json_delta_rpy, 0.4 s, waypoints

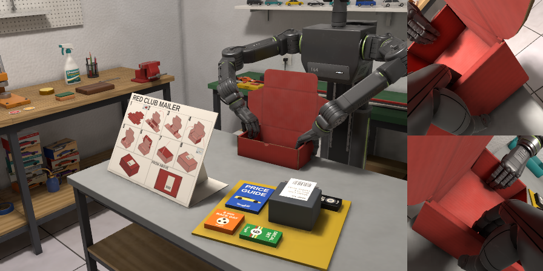R 550 -110 60, -4 -4 -100, -5 100 -3, 27, tips 13 19 104, 17 58 105, 3 59 105, -10 64 102, -23 59 92. L 527 137 25, 0 5 -100, -5 100 5, 18, tips 14 -25 104, 18 -56 105, 3 -57 104, -10 -56 102, -23 -56 92. Base. Camera 1793 797 645, -68 -64 -36, -67 74 -4

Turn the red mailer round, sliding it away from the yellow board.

{"right": {"position": {"x": -6.8, "y": -59.2, "z": 68.6}, "rotation": {"roll": 7.4, "pitch": -2.2, "yaw": -10.7}, "grip": 0.49, "thumb": {"thumb_x": 0.0, "thumb_y": -6.1, "thumb_z": -0.1}, "index": {"index_x": 0.0, "index_y": 7.6, "index_z": 0.4}, "middle": {"middle_x": 0.0, "middle_y": 6.3, "middle_z": -0.1}, "ring": {"ring_x": 0.0, "ring_y": 3.8, "ring_z": -0.1}, "little": {"little_x": 0.0, "little_y": 9.0, "little_z": 0.0}}, "left": {"position": {"x": -0.5, "y": -0.6, "z": 20.7}, "rotation": {"roll": -9.3, "pitch": -0.2, "yaw": 1.5}, "grip": 0.27, "thumb": {"thumb_x": -1.0, "thumb_y": 3.0, "thumb_z": 1.0}, "index": {"index_x": 0.0, "index_y": -1.1, "index_z": 0.6}, "middle": {"middle_x": 0.0, "middle_y": 0.8, "middle_z": 1.0}, "ring": {"ring_x": 0.0, "ring_y": -1.0, "ring_z": 0.0}, "little": {"little_x": 0.0, "little_y": -3.2, "little_z": 0.0}}, "base": {"forward": -0.3, "left": 0.0, "turn_left": 0.0}}
